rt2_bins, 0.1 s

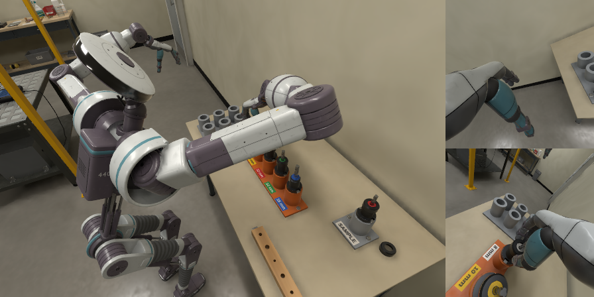R 672 -45 165, -1 0 -100, 14 99 -1, 40, tips 20 26 153, 34 86 155, 8 86 154. L 602 586 330, 0 0 -100, -100 0 0, 119, tips 22 14 152, 30 -130 154, 6 -130 154. Camera -47 -740 916, 44 59 -68, 74 -66 -10

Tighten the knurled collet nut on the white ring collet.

0 128 128 128 127 128 106 203 128 128 128 128 128 128 128 128 128 128 128 128 128 128 128 0 128 128 128 128 128 128 128 128 128
